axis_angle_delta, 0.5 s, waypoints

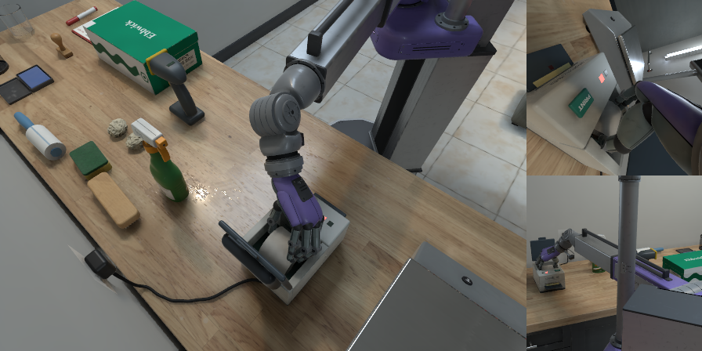R 470 783 92, 35 35 -87, -70 72 0, 59, tips 15 11 123, 21 85 123, 4 85 123, -13 76 120, -28 78 107. Camera 511 1017 643, 0 -57 -82, -100 4 -3

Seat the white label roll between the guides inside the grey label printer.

position: -0.1 0.0 -0.3; rotation: 0.61 -0.49 -0.63 0.2; gripper: 6.4; thumb: 0.1 -0.3 0.0; index: 0.0 0.3 0.0; middle: 0.0 0.3 0.0; ring: 0.0 0.3 0.0; little: 0.0 0.3 -0.1
